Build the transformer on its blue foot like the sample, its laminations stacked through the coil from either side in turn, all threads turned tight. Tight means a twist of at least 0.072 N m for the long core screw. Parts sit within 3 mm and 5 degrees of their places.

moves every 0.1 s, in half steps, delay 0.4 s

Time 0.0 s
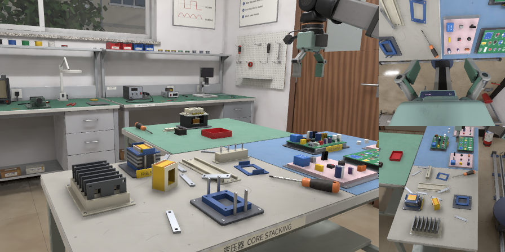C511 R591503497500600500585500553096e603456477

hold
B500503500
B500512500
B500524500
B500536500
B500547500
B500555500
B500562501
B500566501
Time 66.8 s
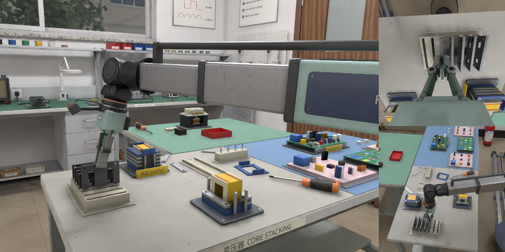C511 R443556442478597489449498586005e475502432

R578500463567552486500
R586504459568552484500
R587510458568554484500
R591514456568554484500
R591520456570554486500
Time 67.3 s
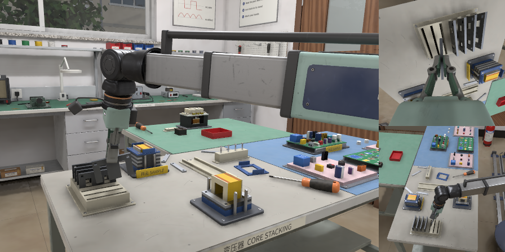C511 R452552438485597519468477592005e481498412

R591522456570554486500
R591526456571554484500
R590530458571554484500
R587532460571554484500
R583536462568554484500
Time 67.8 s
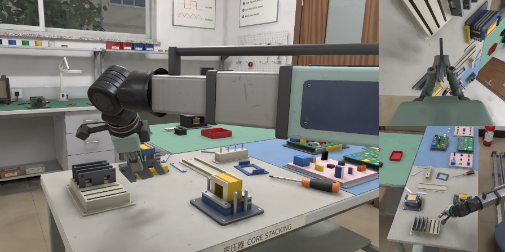C511 R470554429512578562495438578005e485510383

R575536469564552486500
R567538474557548487500
R558538483547538491500
R551538490534528492500
R542536501521518496500
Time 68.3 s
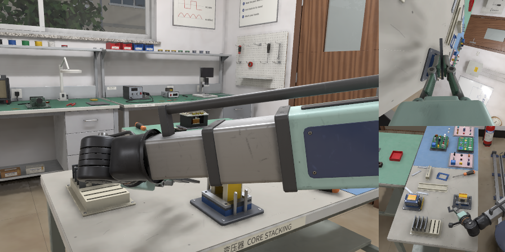C511 R487560421545539580509408539005e485534367

R534532506511510497500
R522522509
hold
hold
hold
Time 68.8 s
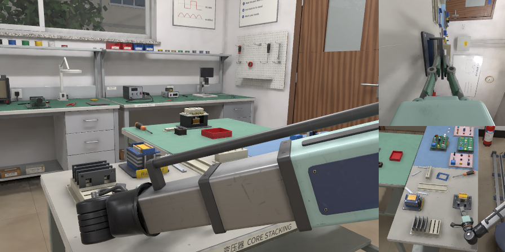C511 R499568417567510574508401507005e483554367

hold
hold
hold
R500502500
R499504501499500499500
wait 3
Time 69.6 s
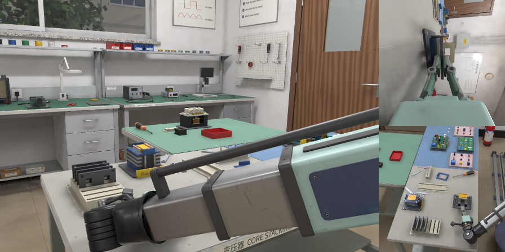C511 R502571418568509573508400505005e485557369

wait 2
R501498501
R504498501
R507498504
R511500506
R513500507
R514500509
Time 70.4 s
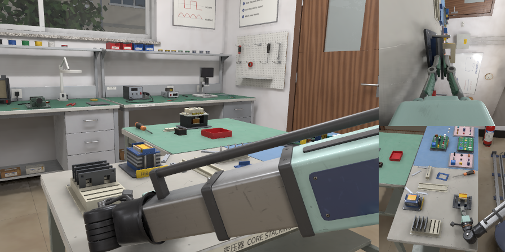C511 R502571419568509573507400505005e485557369

R514498509
R514498509
R513498507
R513500507
R513500507
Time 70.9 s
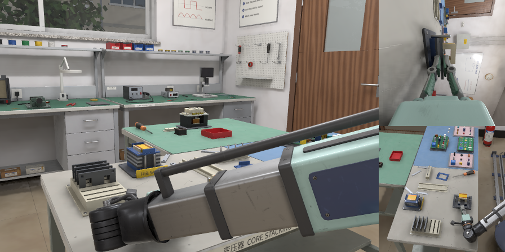C511 R504571420568509573507400505005e487557370

R514500509
R514500509
R513500507
R510502507
R507502504
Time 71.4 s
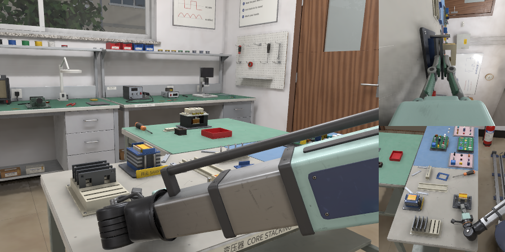C511 R507571421568509573507400505005e489557371

hold
R501500501
hold
hold
hold
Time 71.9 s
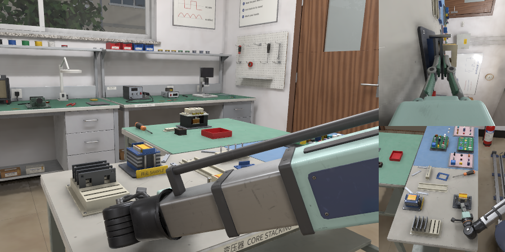C511 R509572423568509573507400505005e491557372

R500500500500500500516
hold
hold
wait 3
R486500491
R471498484499500501500
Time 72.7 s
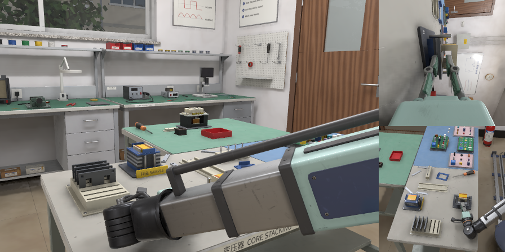C511 R509572423568509573507400505022e491557373

R461492488496502504500
R459482504493502510500
R465468533486504520500
R468458562477506531506
R471452597465510542500
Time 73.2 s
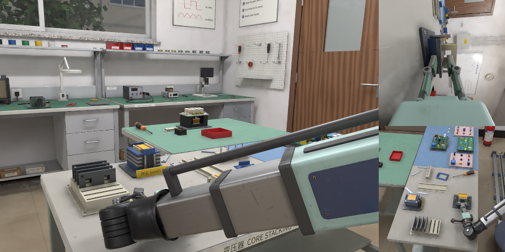C511 R506572422568509573508400505022e490557372

R470450624457512553500
R472456647454512559500
R475462658454512561500
R477474664454512561500
R477482667454512561500
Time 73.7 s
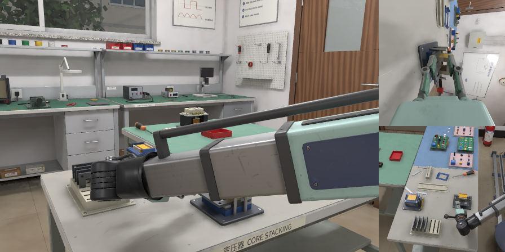C511 R500565432568532566526405519028e483544380

R477496669454512561500
R477506669454512561500
R479520665452512563500
R479530659451512561500
R482536640455512557500
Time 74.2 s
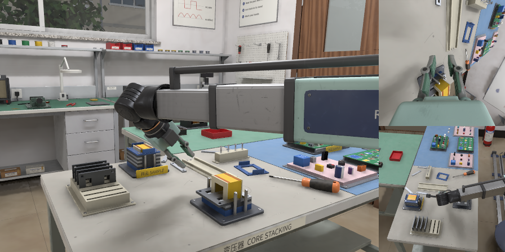C511 R495559463550576543564435541028e485517419

R484540621462510550500
R489538592472508538500
R492532566481506527500
R495522538
hold
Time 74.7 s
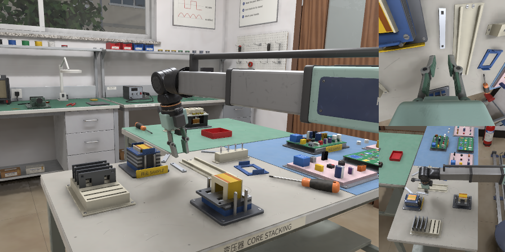C511 R491564495515598511586482548028e496508465

hold
hold
hold
hold
hold
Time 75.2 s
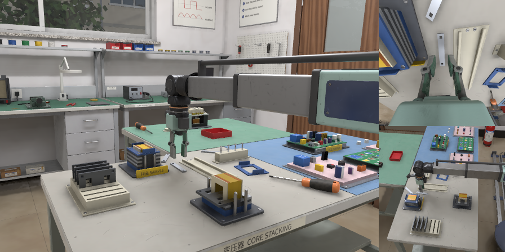C511 R490569506500600500589500546028e503511485

R499520501
R499542501
R499558501
R500556500
R500538500
R500520500500498500500
hold
R500502500500500500481
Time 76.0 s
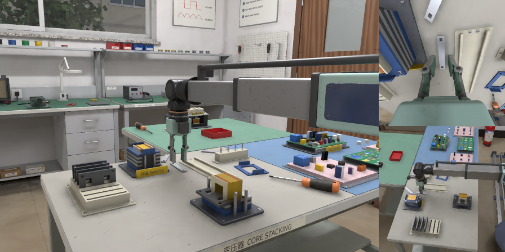C511 R490574506500600500589500546028e503516485

R500500500500500500500
hold
hold
hold
hold
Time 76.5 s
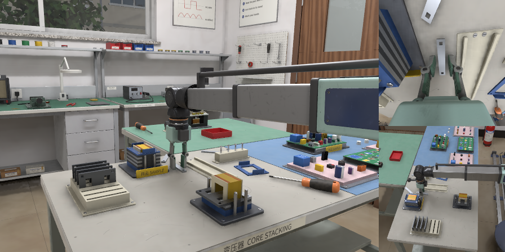C511 R490579506500600500588500547028e503520485

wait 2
R500482497
R502466493
R505448473
R509444446
R514440408501498499500
R522442376500496497500
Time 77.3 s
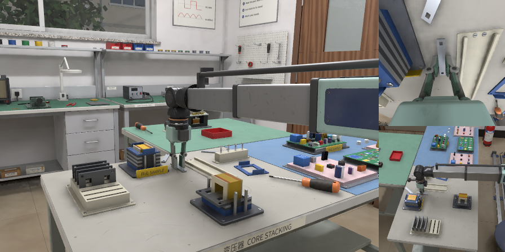C511 R490578506500600500588500547014e503520485

R525446353
R528450342500496497500
R530456338
R530460335500496497500
R531464334
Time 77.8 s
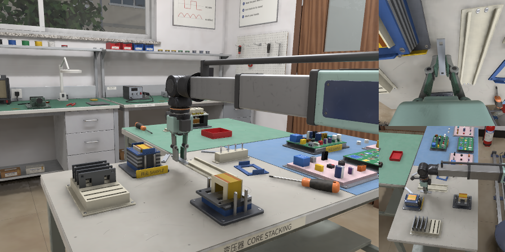C511 R492567494500600501588499547014e505510473

R531468334500496497500
R535476335503496497500
R538484338
R542498356500496497500
R543514381
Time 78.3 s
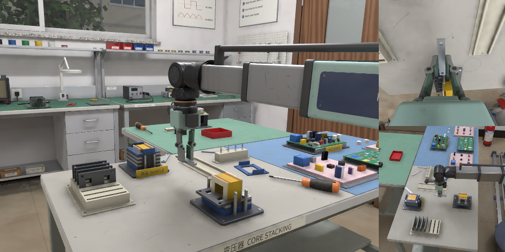C511 R497558462502600501587498550014e511502441

R541536419499498499500
R539550451
R534556478
R527552496
R517536503
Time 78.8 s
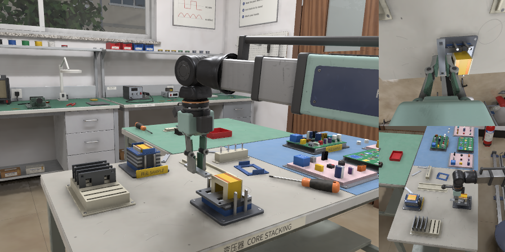C511 R504556431504600503585495552014e519501411

R508520503501500499500
hold
hold
hold
hold
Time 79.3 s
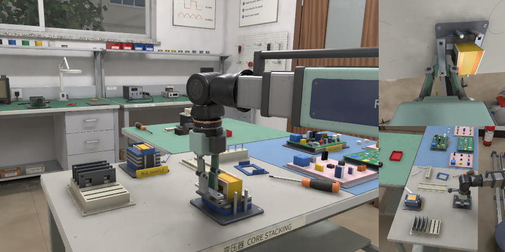C511 R511566425504600502585495552014e526509406

hold
R500504500
R501510499
hold
R500508500
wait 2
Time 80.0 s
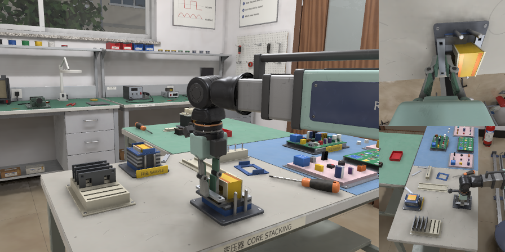C511 R511567425505600503585495552014e526510405

R500500500
hold
R500500500500500500510
R500500500500500500505
hold
hold
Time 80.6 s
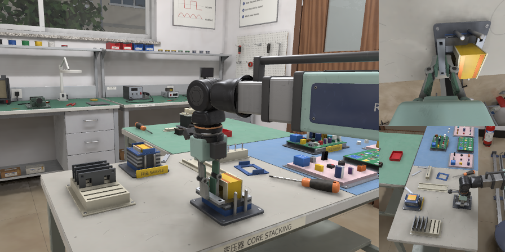C511 R511568425505600503585495552014e526511405

hold
hold
hold
hold
hold
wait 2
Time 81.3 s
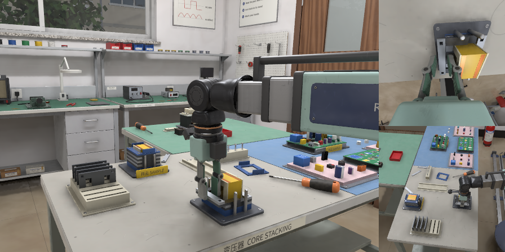C511 R511568425505600503585494552024e526511405

hold
R500488500
R497478497
R485476490499500501500
R471482481
R462492475
R458504474499498501500
R469524480
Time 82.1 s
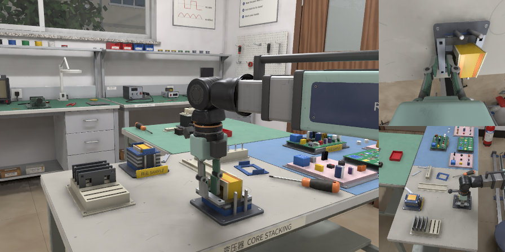C511 R511567425505600503585495552020e526510405

R483542488
R501540501499500501500
R515524510
R522510515
R527502516
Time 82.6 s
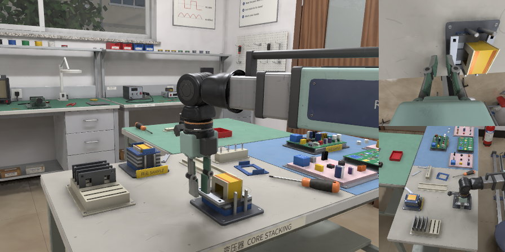C511 R504566421504600502585496553020e520509402

R521500513
R517500512
hold
R506500503
hold
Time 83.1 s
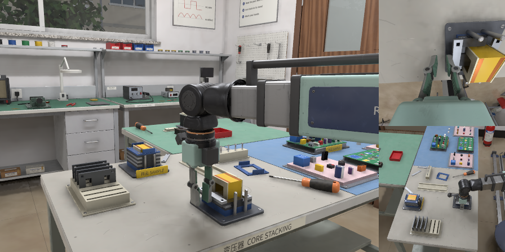C511 R507571422503600502585497553020e523513404

hold
hold
hold
hold
R485494493501500501500
R469488488501496504500
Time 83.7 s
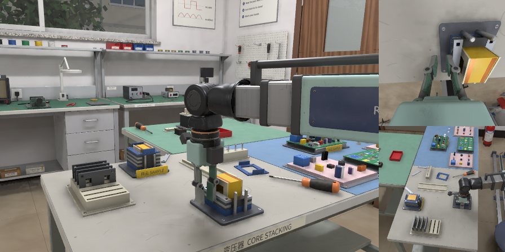C511 R509571423503600502585497553020e524513405

R448480489501484510500
R434476497503470517494
R419472511505454526500
R411470523507442533500
R403468532506436538500
R399468539506432541500
R393470545506430541500
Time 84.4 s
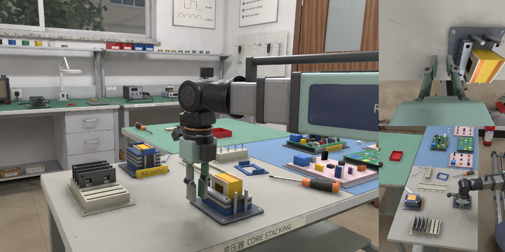C511 R502568422499600502581500558020e521511403

R392472546508430540500
R390474550509430541500
R390478550508430543500
R393482551508430543500
R393486551506430541500
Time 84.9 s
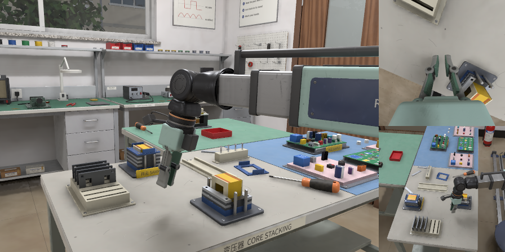C511 R483562428473596501548513587014e516508410

R397488549508430540500
R402490548508432540500
R412494541506436538500
R423498535505444534500
R439502529504456527500
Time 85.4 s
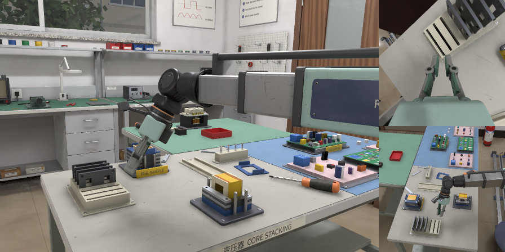C511 R461558439450586487497514599014e507509428

R456504523504470518500
R473502515503484511500
hold
R496500501
hold
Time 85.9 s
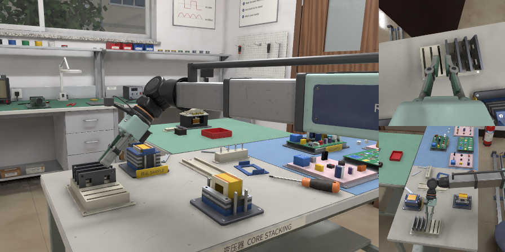C511 R444557447441573467454503589014e494514447

R500500500500500500500
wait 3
R500514500
R500528500
R500540500
R500540500
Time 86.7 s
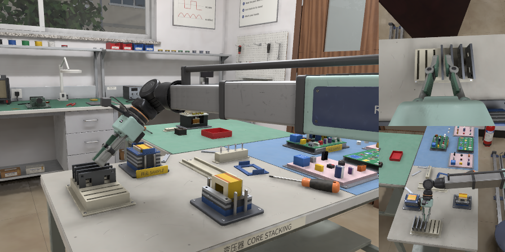C511 R441557449440571463448500585014e491516451

R501530501
hold
hold
R500500500500500500486
R500500500
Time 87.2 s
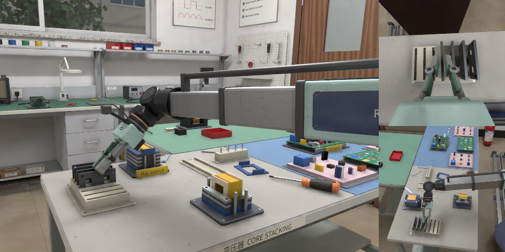C511 R441563449440571463448500585014e491520451

hold
hold
hold
hold
hold
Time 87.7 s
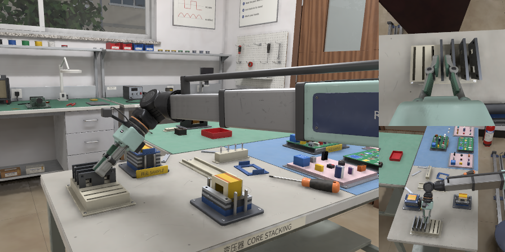C511 R441564449440571463448500585008e491522451

hold
R500482500
R500464500
R501448499
R506442500497500500500
R518444499493504501500
R534446501486508503500
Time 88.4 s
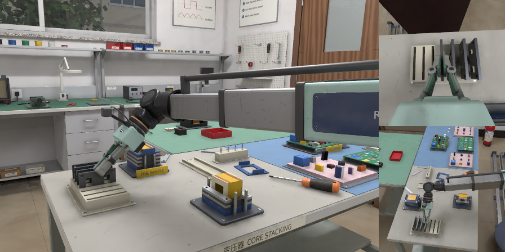C511 R441563449440571463448500585005e491522451

R555446500477516505500
R575448500466524508500
R600450500455534511500
R622452499446540513500
R643458501439546515500
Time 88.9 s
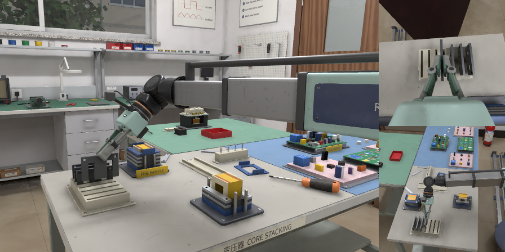C511 R444552449438569462450503587005e494513452

R656464500435548516500
R664474503433548514500
R668482501433548514500
R668494501433546514500
R668502501435546516500
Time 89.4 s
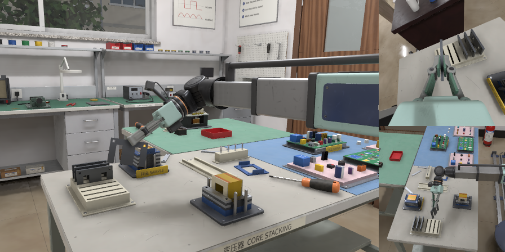C511 R466543449423549459472530591005e519513451

R667512500435546516500
R667522500436548514500
R666534499433548514500
R661544497433548514500
R650556497435548513500
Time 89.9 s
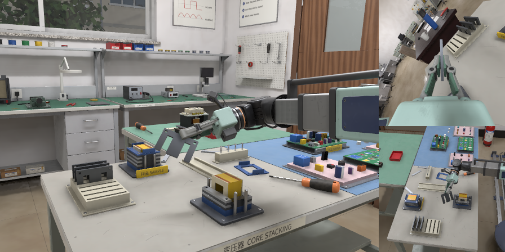C511 R500541449407523471494568573005e557523443

R633564497438546513500
R608568493445542512500
R585568490450536512500
R557568487460528508500
R536566485469522505500
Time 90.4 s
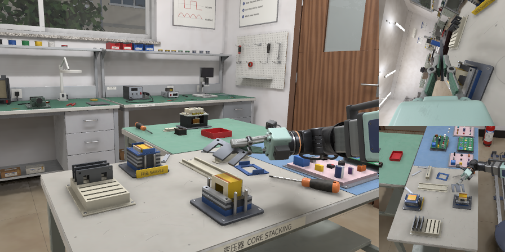C511 R532548448400505498504593536005e589537427

R514562483477514502500
R499558482484510501500
R486550480
R479540481496502501500
R483526486
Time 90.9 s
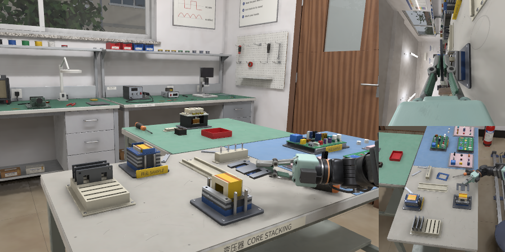C511 R547562446402500520501600506005e602550413

hold
hold
hold
hold
hold
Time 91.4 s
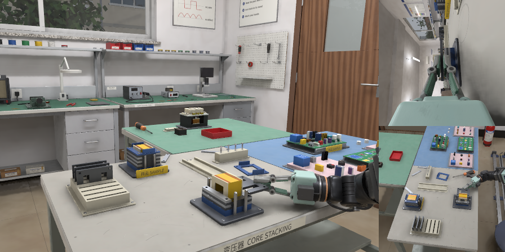C511 R544570442403501523501600500005e600557408

hold
R499500501
R499502501
hold
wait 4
R497498500
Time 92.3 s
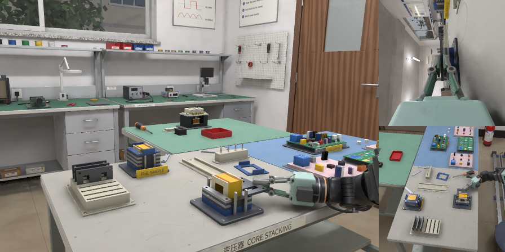C511 R544571442403501523501600500005e600558408

R494498497
R492500494
R489500491
R486500491
R486498491
R486500491
R487500493
R487500493
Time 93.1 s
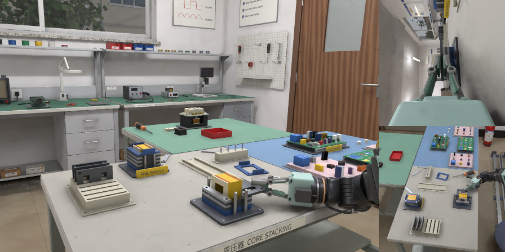C511 R542571441403501523501600500005e599558407

R487498493
R487498490
R487498490
R486500491
R487502493
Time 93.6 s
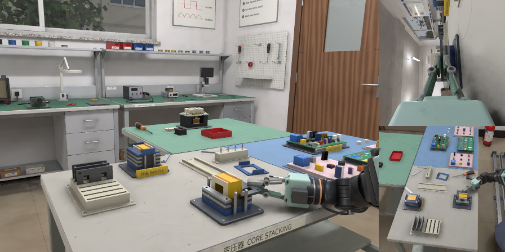C511 R540571440403501523501600500005e597558406

R489504494
hold
hold
hold
hold
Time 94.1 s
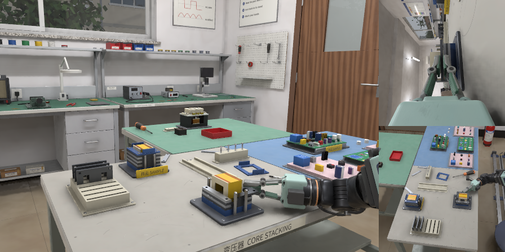C511 R537571438403501523501600500005e595558404

R500500500500500500510
R500500500500500500507
hold
hold
hold
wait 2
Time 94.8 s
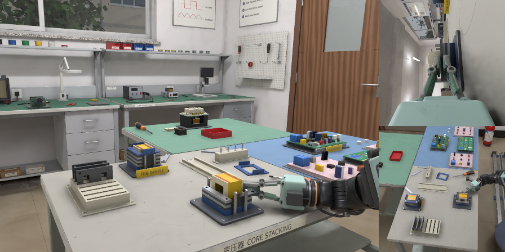C511 R536572438403501523501600500005e594558404

hold
R514500509
R527498519
R529494533500500497500
R518490544499500490500
R495484561498500480500
R475478577496498467521
R450474598492498455500
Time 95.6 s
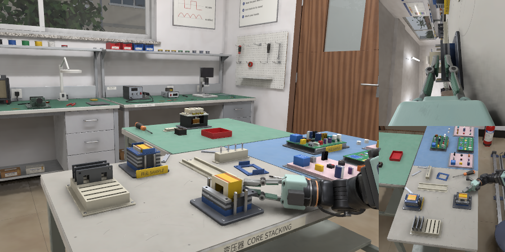C511 R538571439403500523501600500013e595558405

R433472612491498445500
R419474623490498438500
R412476627490498438500
R407478629490498438500
R404482628491498439500
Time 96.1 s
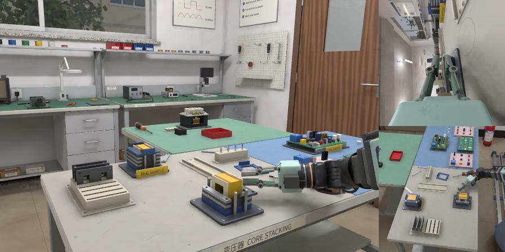C511 R537568451404516521516599498013e594549417

R403486627491498439500
R403492627491498439500
R403496627491498439500
R403500627491498439500
R402504626491498439500
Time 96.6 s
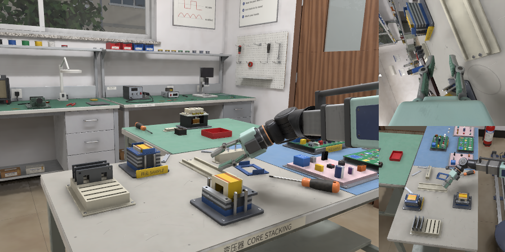C511 R520564476419556516556583492034e572528444

R403508624490498438500
R405512623490498435500
R407518620490498435500
R416520609493498440500
R426520594492498449500
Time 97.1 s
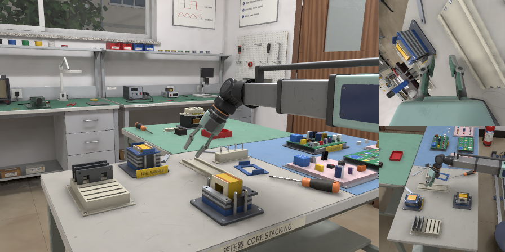C511 R501563502449586509585552488034e539514474

R444518571495498463500
R457516553496498476500
R475510532
hold
R497502506500500497500
